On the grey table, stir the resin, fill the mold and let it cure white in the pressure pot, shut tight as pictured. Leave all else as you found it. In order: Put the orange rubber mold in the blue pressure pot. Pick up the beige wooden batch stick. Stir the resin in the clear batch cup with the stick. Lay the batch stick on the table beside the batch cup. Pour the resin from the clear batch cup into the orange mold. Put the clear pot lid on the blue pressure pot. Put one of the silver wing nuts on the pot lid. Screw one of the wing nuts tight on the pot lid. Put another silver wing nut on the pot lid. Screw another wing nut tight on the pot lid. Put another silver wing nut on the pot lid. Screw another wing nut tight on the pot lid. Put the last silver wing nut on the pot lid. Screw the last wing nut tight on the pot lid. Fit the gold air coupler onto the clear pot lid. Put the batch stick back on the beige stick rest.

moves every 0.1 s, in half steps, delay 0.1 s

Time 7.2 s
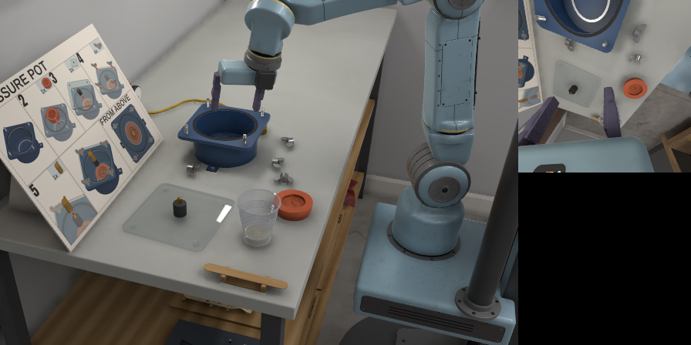C535 R505648513486599508596511526072e592586520

hold
R500472500
R500428500
R502402500
R502402500
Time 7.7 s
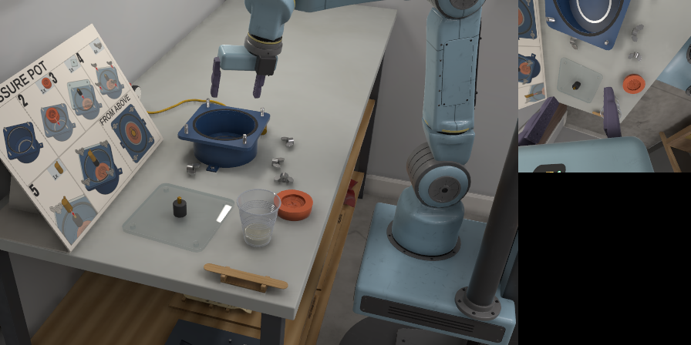C535 R505641513486599508596511526072e593586520

R500432500
R498470500
hold
hold
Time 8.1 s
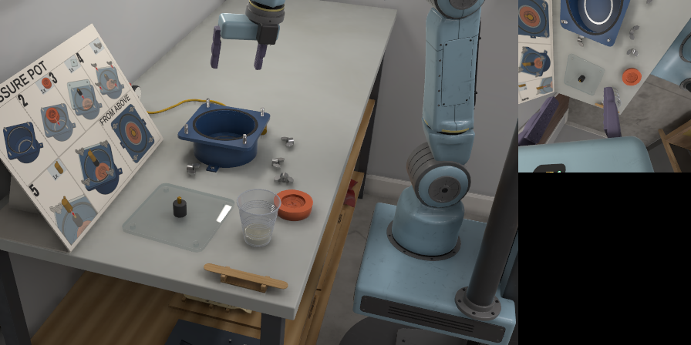C535 R505626513486599508596511526072e592586520

hold
R500506500
R500518500e500516500
R500532500e500534500
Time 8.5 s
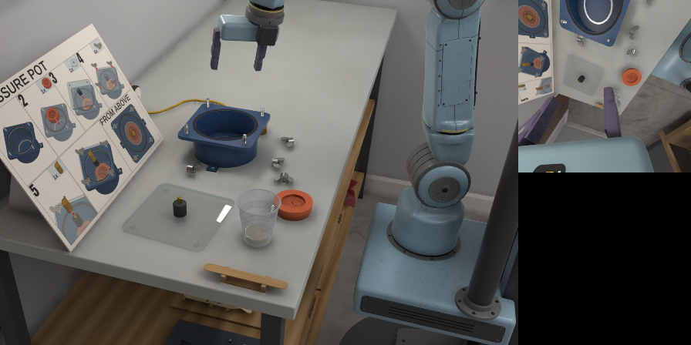C535 R505627513487599508596511526072e592586520

R500544500e500544500
R500552500e502542500
R500548500e502540500
R500542500e500540500
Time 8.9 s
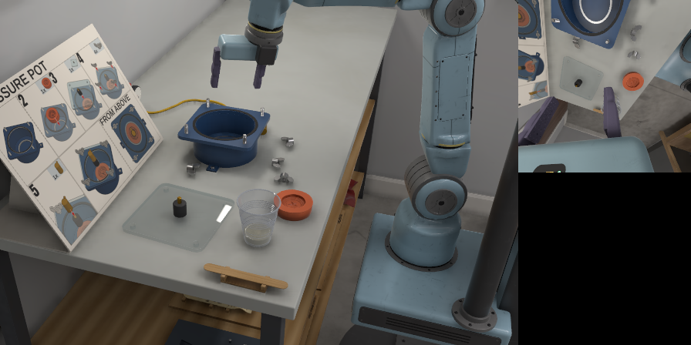C535 R505638513487599508596511526072e592594520

R500538500e500540500
R500540500e500540500
R500540500e500540500
R500538500e500540500
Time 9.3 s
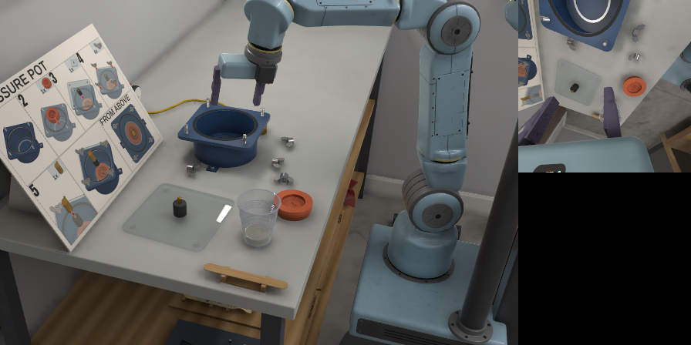C535 R505645513486599508596511526072e592603520

R500530500e500540500
R500516500e500530500
hold
hold
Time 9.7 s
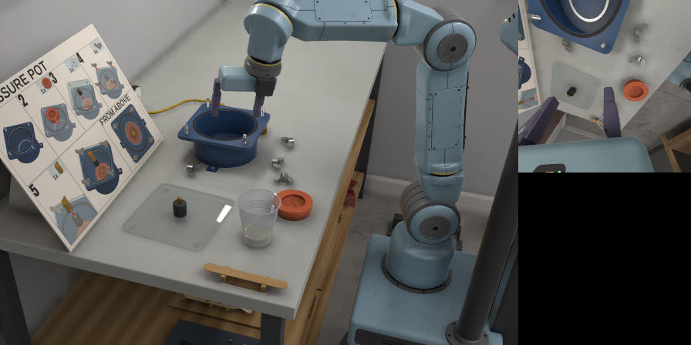C535 R505651513486599508596511526072e592611520

hold
hold
R512522482498500498500
R525546462495502493460
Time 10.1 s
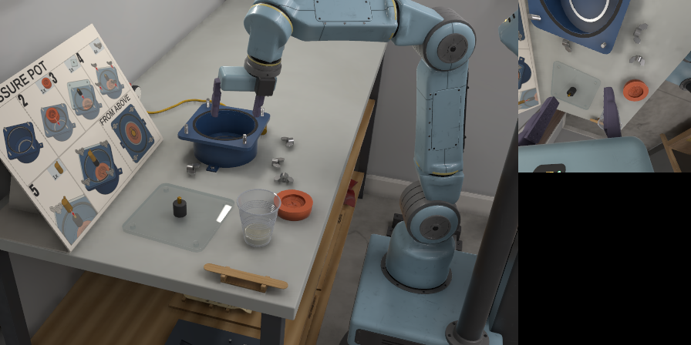C535 R505652513487599508596511526072e592611520

R535566444494502490500
R541582433492502488500
R545586426492502490500
R542582431492504490500
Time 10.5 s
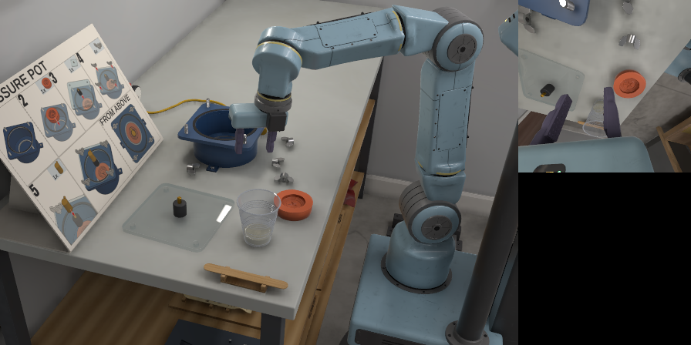C535 R514667500494600504597505524044e595611519

R535566444493502492500
R525548461495500495500
R515526477
hold
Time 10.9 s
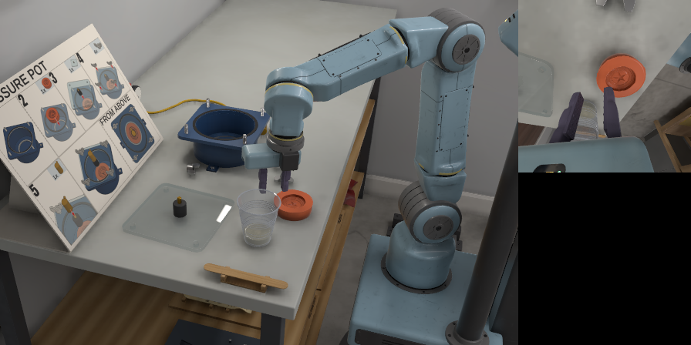C535 R520679490499600500597501523032e595611518

R500500500500502498500
hold
R498500500500500500500
R500502500
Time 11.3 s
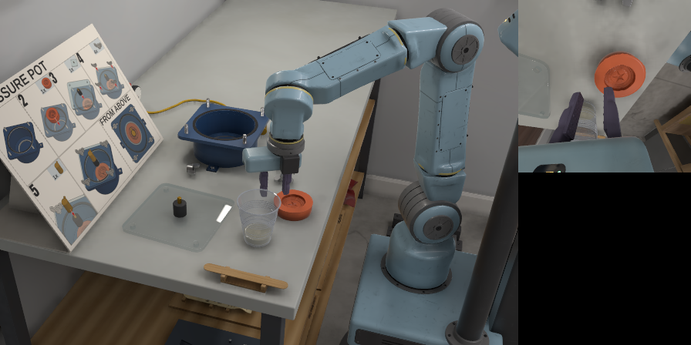C535 R521680489500600500597500522032e595611517

R502510500
R502520498
R503528497
R503532497
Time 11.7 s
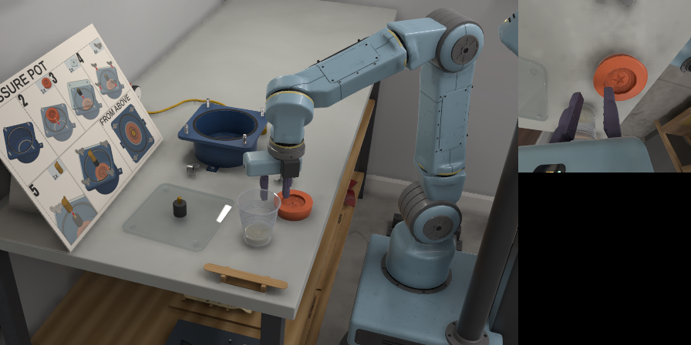C535 R521683489500600500597500523032e595611517

R502524498
R500514500
R500514500500500500468
hold
